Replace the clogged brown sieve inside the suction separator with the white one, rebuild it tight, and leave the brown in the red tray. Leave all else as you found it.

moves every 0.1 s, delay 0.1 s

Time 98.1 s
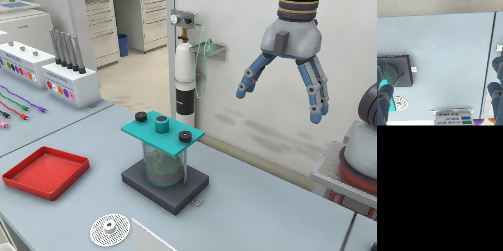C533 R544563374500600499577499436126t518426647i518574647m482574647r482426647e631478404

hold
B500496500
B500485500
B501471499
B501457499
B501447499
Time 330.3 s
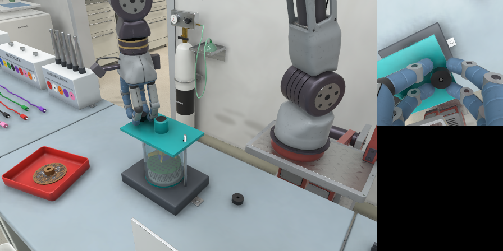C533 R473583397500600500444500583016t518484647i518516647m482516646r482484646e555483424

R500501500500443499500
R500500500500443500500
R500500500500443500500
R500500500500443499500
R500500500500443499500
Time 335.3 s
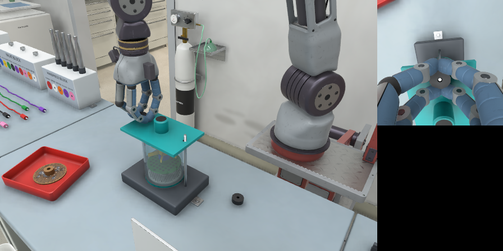C533 R473583397501600500575499566000t519493645i518503645m482506646r482496645e555483424

Rr500527483
R500499499500502500500t499512493i500483489m500480487r500518489
Rt499498499i500502498m500499497r500499498
Rt500488501i500515501m500512500r500486501
Rt500488502i500517502m500513501r500485502
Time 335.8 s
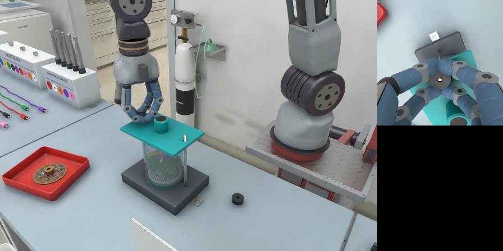C533 R473583397500600500587500549000t518491645i518505644m482507645r482494644e555483424

Rt500490502i500517503m500512502r500486502
Rt500496501i500511502r500493501
Ri500503501
Ri500499500
hold
Ri500498500
hold
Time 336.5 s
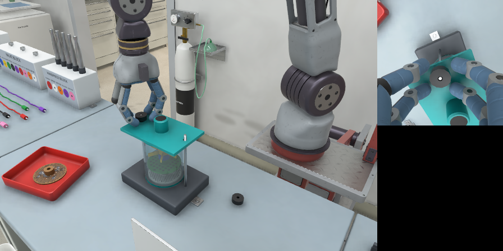C533 R473583397500600500587500549025t519480647i518521647m482520647r482480646e555483424

hold
R500493500t500497500i500503500m500504500r500497500
R501486500500498500500t500493500i500507500m500507500r500493500
R505478498500488500500r500494500
R512475494500476500500
R526480489500466500500
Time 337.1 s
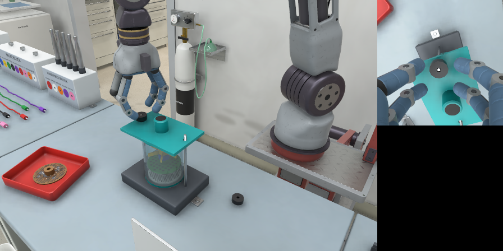C533 R475577396500600500581500559037t519473647i518526647m482526647r482474646e557483425

R538489484500460500500
R546495481500455499500
R549497480500453499500
R551498480500452499500
R551499480500452499500
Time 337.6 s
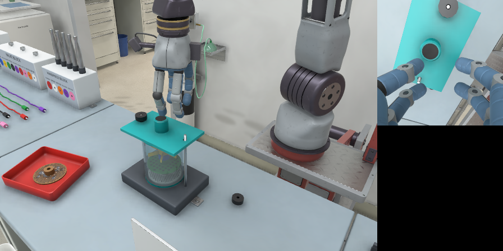C533 R496572387500600500517500599038t519473647i518527647m482527647r482473646e573479428

R550503480500452499500
R548510480500452499500
R543521482499451499500
R537533485499451499500
R526543490500452499500
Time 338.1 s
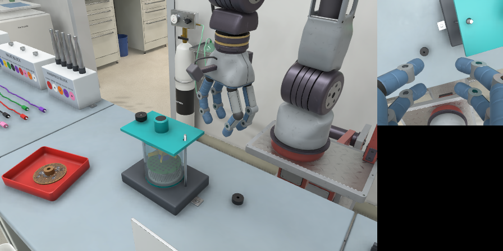C533 R521578377499600500434500575039t519473647i518527647m482527647r482473646e585478435

R516550493500452499500
R507553497500452499500
R503553499500452499500
R501551500499454499500
R500547500499458500500
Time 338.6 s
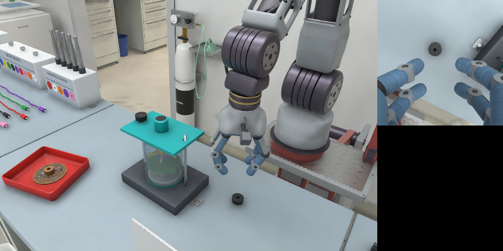C533 R527605375500600501400500498039t519473647i518527647m482527647r482473646e577479426

R500534501500469500500
R500522500500480500500
R500510500499490500500
hold
R500499500500500500500
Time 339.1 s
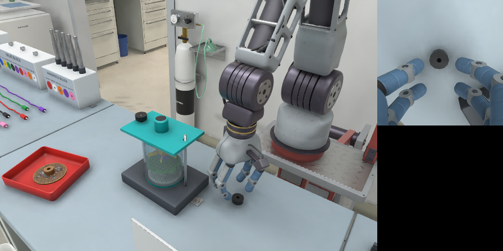C533 R527618375500600500409500458039t519473647i518527647m482527647r482473646e568481416

hold
R500501500
R501506500
R501510500t500503500i500498500m500498500r500502500
R501512500t500506500i500494500m500495500r500505500
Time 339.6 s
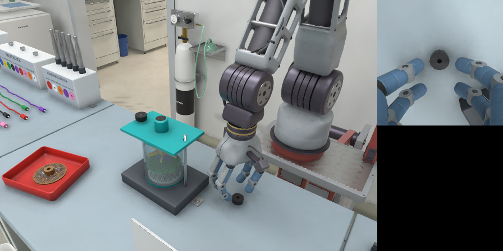C533 R527619375500600500409500458038t519473647i518527647m482527647r482473646e567482416

R500512500t500506500i500491500m500491500r500508500
R500508500t500506500i500495500m500495500r500505500
Rt500506500i500494500m500495500r500505500
Rt500501500i500499500m500499500r500502500
Rt500506497i500490496m500491497r500508497
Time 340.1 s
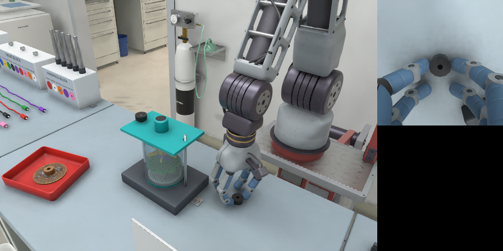C533 R527623375500600500409500458025t519480647i518521647m482519647r482481647e564483413

Rt500511495i500481493m500484494r500515494
Rt500516493i500477490m500480491r500519491
R500499500500499500500t500515494i500478491m500486494r500513494
R500493500500496500500t500511496i500484494m500498499r500502500
R500485500500490500500t500507498i500490497m500503502r500497502
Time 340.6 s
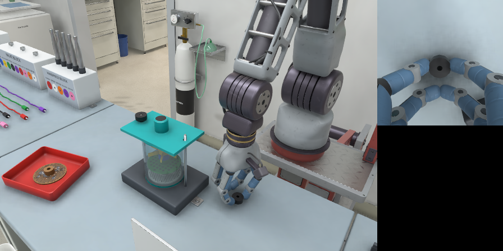C533 R527623375500600500410500457021t519481646i518519646m482505641r482493641e564483413

R500475500500474500500r500497502
R499467500500460500500
R499463500500453500500t500509497i500488496m500499500r500500501
R500463500501451500500t500510497i500486495m500497499r500503499
R500463499501450500500t500512496i500484494m500495498r500505498
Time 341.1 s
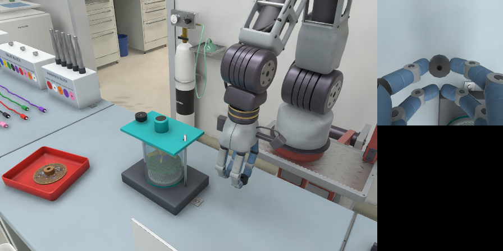C533 R527608375500600500450500414022t519481646i518519646m482507643r482491644e573480422

R499463499500450499500t500513495i500482493m500494497r500506497
R497463500500451499500t500514494i500479492m500493496r500507496
R495464500500451500500t500515494i500477491m500492496r500509496
R490465499501451500500
R485467498501451500500
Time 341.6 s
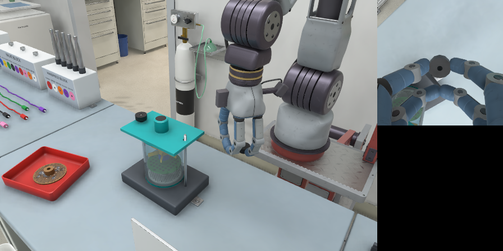C533 R526588375500600499537500407021t519482646i518518646m482505642r482493642e583478432

R478472498500450500500i500478491
R473477498500450500500
R468483497501451500500
R466488497501451500500
R465495497500452500500
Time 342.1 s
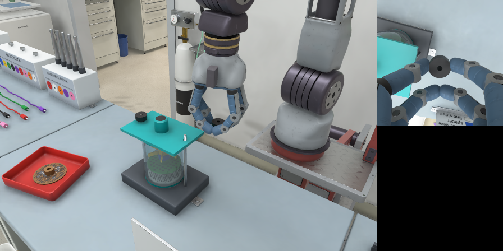C533 R513575373500600500595500470021t519482646i518518646m482505642r482494642e581478431

R467500497500455500500
R477506498500464500500
R488510499500475500500
R496507500500487500500
Rt500513496i500481493m500495498r500505498
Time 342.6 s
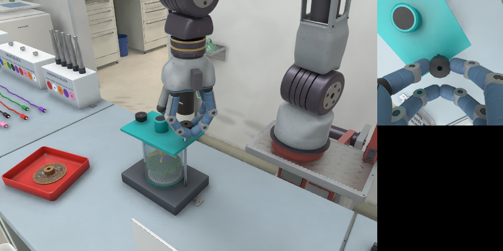C533 R501577372501600500594500533021t519482646i518518646m482505642r482494642e571480424

Rt500508498i500487496m500501501r500499501
R500501500500500501500t500507498i500490497m500503501r500497501
Rm500503501r500497501
Rt500507498i500491497m500503501r500497501
hold
R501504500
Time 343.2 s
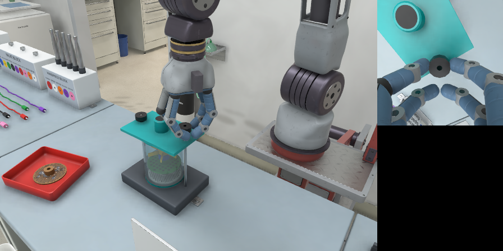C533 R501577372500600500594500535022t519481647i518519647m482508643r482490644e571480424

R501508501i500490497
R500511501
R500511500t500505498i500493498
Rt500502499i500498499
R500502500t500499500i500501500
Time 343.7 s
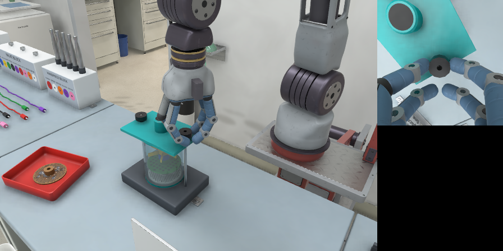C533 R501582373500600500594500535023t519480647i518519647m482509644r482489644e570480423

Rm500501500r500499500
Rt500499500m500502500r500498500
Rt500499500i500501500m500502500r500498500
Rt500497500i500503500m500504500r500496500
Rt500495500i500507500m500510501r500491501
Rt500496500i500505500m500511502r500490502
Rt500499500i500502500m500509502r500491502
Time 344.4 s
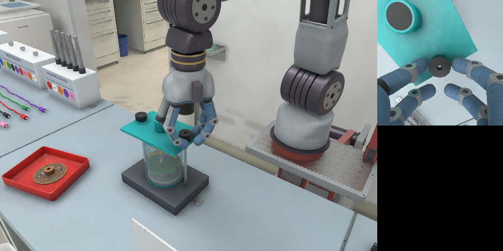C533 R501582373500600500594500535032t519476647i518524647m482514644r482485644e570480423

Ri500499500m500506502
R499500502
R498500505t500503500i500498500m500500501r500501501
R498500507t500506499i500495499m500495500r500504500
R498500507t500506500i500495500r500505500
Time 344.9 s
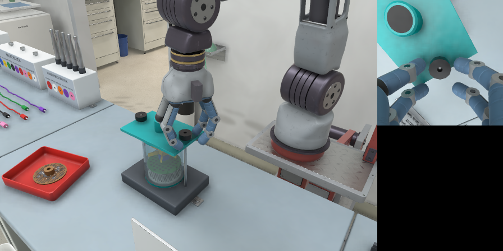C533 R500582374500600500594500535033t519476647i518525647m482524647r482476646e570480423

R498500506t500506500i500495500m500495500r500505500
R498500505t500505500i500495500m500495500r500505500
Rt500506500i500495500m500495500r500505500
Rt500506500i500495500m500495500r500505500
Rt500505500i500495500m500495500r500505500
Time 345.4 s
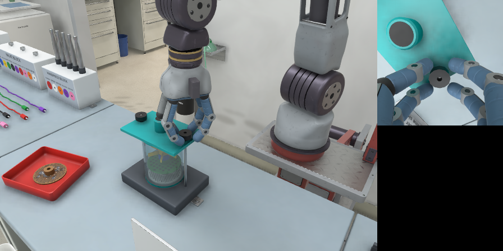C533 R499582376500600500594500535017t519485647i518518647m482516647r482483647e570480424

Rt500506500i500495500m500495500r500505500
Rt500506500i500495500m500495500r500505500
Rt500506500i500495500m500495500r500505500
Ri500495500m500495500r500505500
R500500500i500495500m500495500r500505500
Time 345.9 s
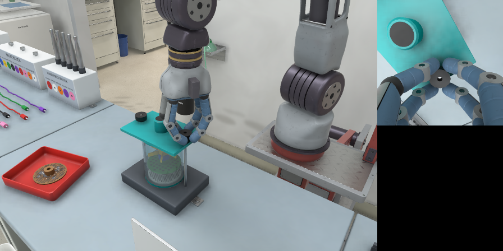C533 R499582376500600500594500535002t519493647i518511647m482509647r482490647e570480424

R500500500500504500500i500494500r500504500
R500500500500523500500t499510495i500487494m500487494r500512494
R500500500500544500500t499514493i500483491m500482491r500518491
R500500500500555500500i500483490m500482490r500518490
R500500500500558500500t500518490i500478487m500477486r500523487
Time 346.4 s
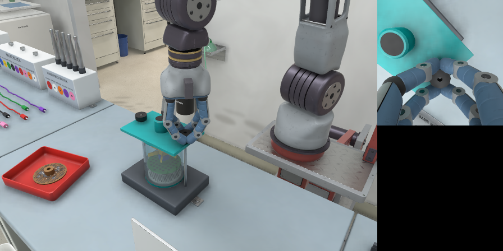C533 R499582376500600500600500503000t519495647i518506647m482506647r482494647e570480424

R500500500500558500500t500519489i500476486m500477486r500522487
R500499500500558500500t499519488i500475484m500474483r500525484
R500499500500558501500t499523487i500473482m500471481r500527482
R500499500500558501500
R501499500500558500500
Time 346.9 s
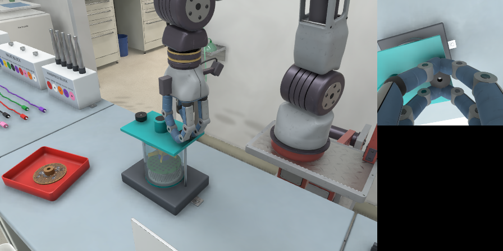C533 R499582376500600500553500415000t520497646i518504645m482503646r482498645e569480424

R500499500499558500500
R500499500500558501500
R501499500500558501500
R501499500500557500500
R501499500499557500500
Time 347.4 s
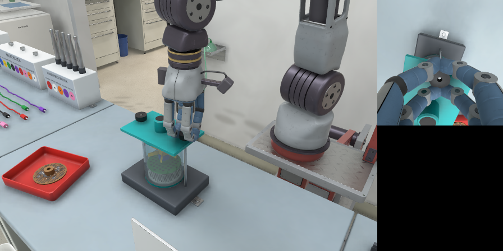C533 R499582376500600500453500412000t520497647i518504645m482504646r482498645e570480424

R501499500500558500500
R501499500500558501500t498523486
R500499499500558501500
R500499499500558501500
R500499499499558500500
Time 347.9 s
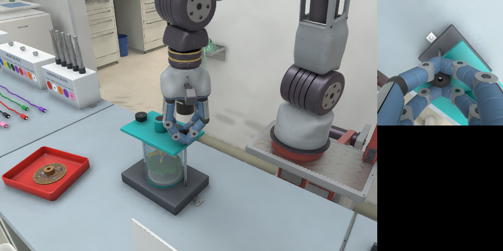C533 R499582376500600500400500496000t520497647i518505645m482504646r482498645e570480424

R500499499499558500500
R500499500500558501500
R500500499500558501500
R500499499500558500500
R500499500500558500500
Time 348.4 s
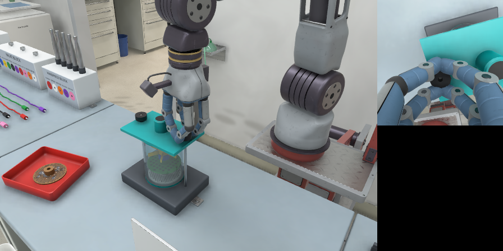C533 R499582376500600500446500584000t520498647i518504645m482504646r482498645e570480424

R500499500500558501500
R500499500500557501500
R500500500500557500500t499515491i500480489m500479487r500518489
R500499500500554500500t499499497i500497498m500497496r500501498
R500499500500535500500t499489499i500509501m500510500r500488501
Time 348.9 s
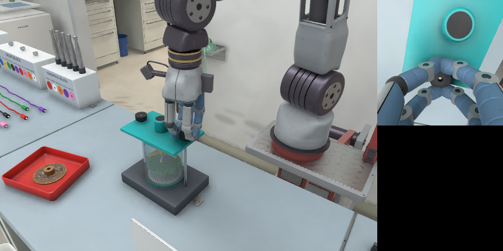C533 R499583376500600500546500589000t520497647i518505645m482504646r482498645e569480424

R500499500500510500500t499488500i500512502m500512501r500486502
R500499500500480500500t499489502i500513503m500513502r500485503
R500500500500456500500t499495501i500509502m500507501
R500500500500445500500t500499500i500503500m500502500r500498500
R500500500500443500500i500499500m500499500r500501500
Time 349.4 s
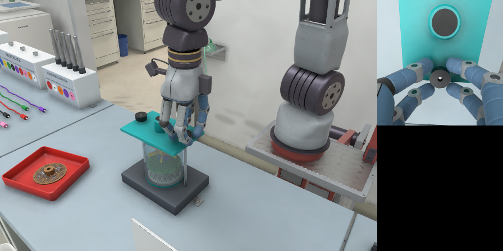C533 R499582376500600500545500589017t519484647i518516647m482517647r482483647e570480424

R500500500500442500500
R500500500500442500500
R500500500500442499500
R500500500500442499500
R500500500500442500500
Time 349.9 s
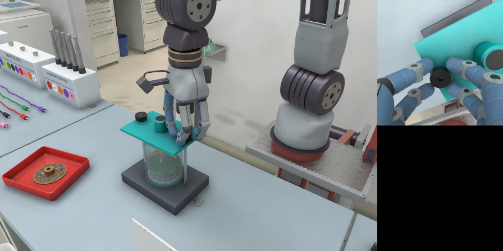C533 R499582376500600500446500584015t519484646i518516647m482516647r482484647e570480424

R500500500500443500500
R500500500500443500500
R500500500500442500500
R500500500500442500500
R500500500501442499500
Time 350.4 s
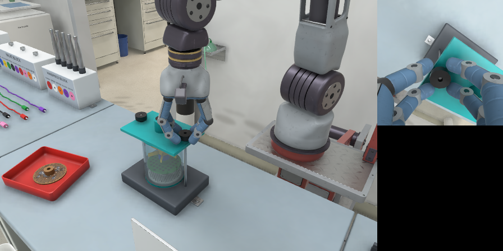C533 R499582376500600500400500495015t519484646i518516647m482516647r482484647e570480424

R500500500501442499500
R500500500500442500500
R500500500500443500500
R500500500500443500500
R500500500500442499500
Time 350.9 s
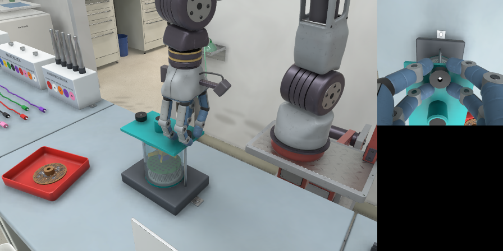C533 R499582376500600500454500411015t519484646i518516647m482516647r482484647e570480424

R500500500500442499500
R500500500500442500500
R500500500500442500500
R500500500500442500500
R500500500501443500500
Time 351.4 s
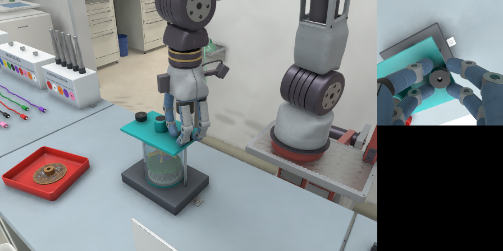C533 R499582376500600500554500416015t519484646i518516647m482516647r482484647e570480424

R500500500501443500500
R500500500500442500500
R500500500500442499500
R500500500500446499500t500501500i500497499m500498500r500502500
R500500500500462500500t500504500i500494499m500495500r500505500
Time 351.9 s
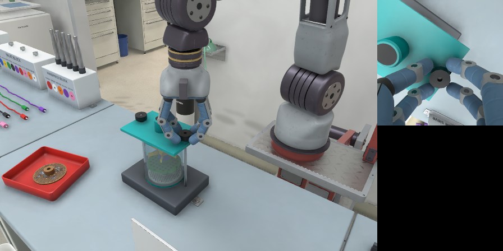C533 R499582376500600500600500504015t519484646i518516647m482516647r482484647e570480424

R500500500500480500500i500494500r500505500
R500500500t500504500m500495500r500505500
R500500500500498500500t500504500i500495500m500495500r500505500
Rt500504500i500500499m500495500r500505500
Rt500502501m500494500r500501500
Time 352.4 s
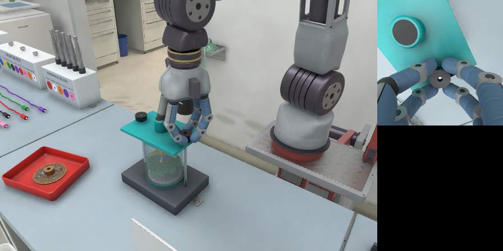C533 R499582376500600500592500540005t519489646i518510647m482510647r482490647e570480424

R500500500500504500500t500504498i500491496m500492496r500508496
R500501500500524500500t500512494i500479491m500482490r500519490
R500501500500545500500t500516491i500476488m500478487r500523487
R500500500500555501500i500478488m500479488r500522487
R500499500500557501500t499515492i500477487m500477487r500524487
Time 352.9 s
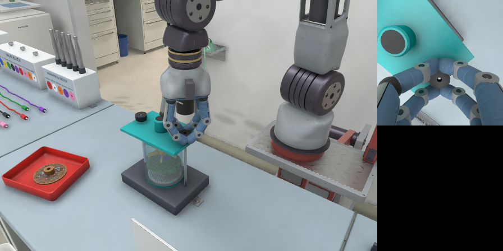C533 R499583376500600500600500509000t519494645i518504645m482505645r482494645e570480424

R499498500500558500500t499511495i500482490m500482490r500519490
R499499500500558500500t499512493i500480488m500480488r500521488
R500499500500558500500t499515492i500477486m500476486r500524485
R500499500500558501500t499517490i500474484m500474483r500526483
R500499501500558501500
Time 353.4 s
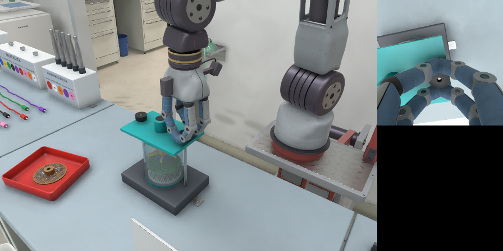C533 R499583376500600500558500419000t519496644i518502644m482503644r482497645e569480424

R500499501500557500500m500473483
R500499501499558500500
R500499500500558501500i500474483
R501499500500558501500
R501499500500558500500
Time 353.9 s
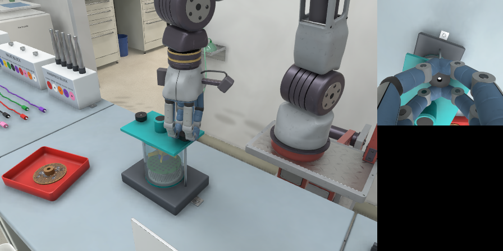C533 R499583376500600500459500409000t519496644i518501644m482504645r482498644e569480424

R501499501499558500500
R501499500500558500500m500472482
R501499500500558501500
R501499500500557501500
R501499500500557500500
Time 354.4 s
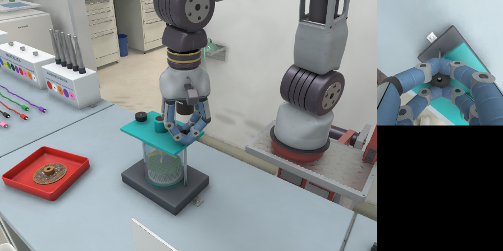C533 R499583376500600500400500490000t519496645i518501644m482504645r482498644e569480424

R501499499500558500500
R501499499500558500500
R501499499500558501500
R500500499500558501500
R500499499500558500500t499518490
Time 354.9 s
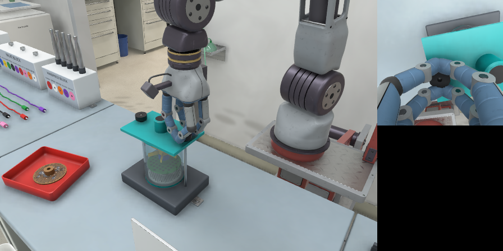C533 R499583377500600500441500581000t519496645i518501644m482504646r482498644e569480424

R500499499499558500500
R500499499500558501500
R500499499500558501500t499511494i500483489m500480488r500517490
R500499499500554500500t499499499i500500498m500497497r500500498
R500499499499538500500t499490502i500513502m500510501r500488502
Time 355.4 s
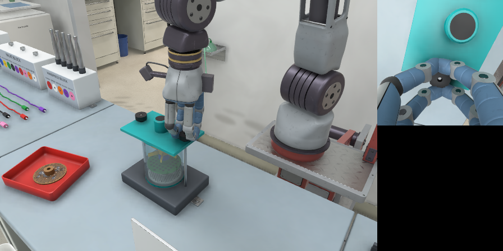C533 R499583377500600500541500591000t519495645i518501644m482504646r482498644e570480424

Rt499489502i500515503m500512502r500485503
R500499500500484500500t499489502i500516503m500513502r500484503
R500500500500458500500t500496501i500511502m500507501r500491502
R500500500500445500500i500503500m500502500r500498500
R500500500500442500500t500501500i500499500m500499500
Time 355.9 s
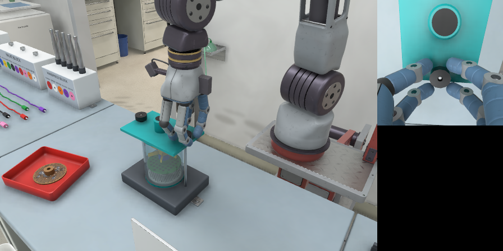C533 R499582376500600500545500589018t518483647i518517647m482517647r482483647e570480424

R500500500501442500500i500497500r500502500
R500500500500442500500i500498500
R500500500500442499500r500501500
R500500500500443499500
R500500500500443500500
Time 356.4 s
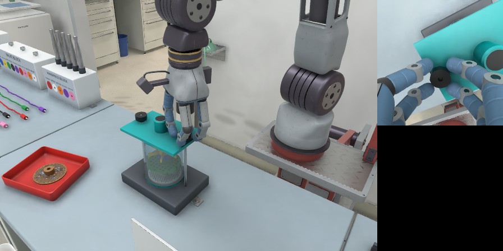C533 R499582376500600500446500584016t518484647i518516647m482516647r482484647e570480424

R500500500500442500500
R500500500500442500500
R500501500500442500500
R500500500500442500500
R500500500501443499500
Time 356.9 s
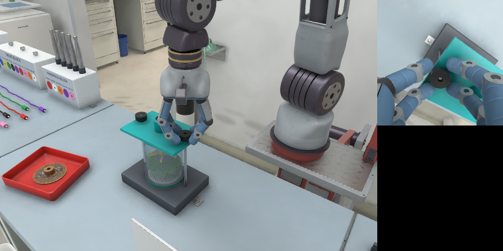C533 R499583376500600500400500495016t518484647i518516647m482516647r482484647e570480424

R500500500501443499500
R500500500500442500500
R500500500500442500500
R500500500500442500500
R500500500500442499500
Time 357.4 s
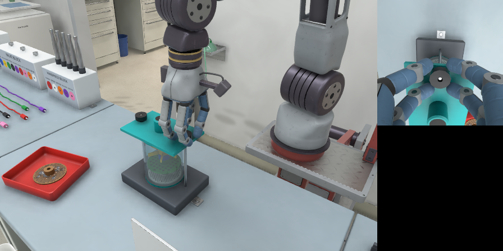C533 R499582376500600500454500411016t518484647i518516647m482516647r482484647e570480424

R500500500500443499500
R500500500500443500500
R500500500500442500500
R500500500500442500500
R500500500501442500500
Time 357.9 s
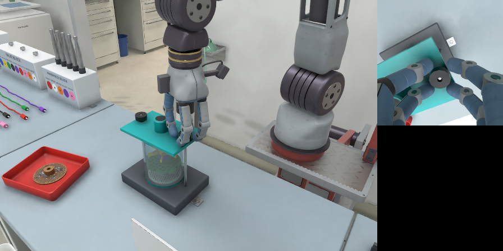C533 R499582376500600500554500416016t518484647i518516647m482516647r482484647e570480424

R500499500501442500500
R500500500500442500500
R500501500500443499500
R500500500500446499500t500502500i500498500m500498500r500502500
R500500500500462500500t500506500i500494500m500495500r500505500
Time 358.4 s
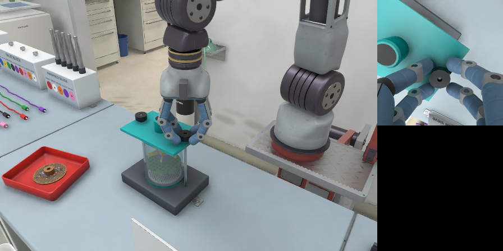C533 R499583376500600500600500504016t518484647i518516647m482516647r482484647e570480424

R500499500500480500500m500495500r500505500
R500500500500493500500t500506500i500494500m500495500r500506500
R500500500500498500500t500506500i500494500m500495500r500506500
Rt500501500i500499500m500495500r500506500
Ri500500499m500494500r500501499
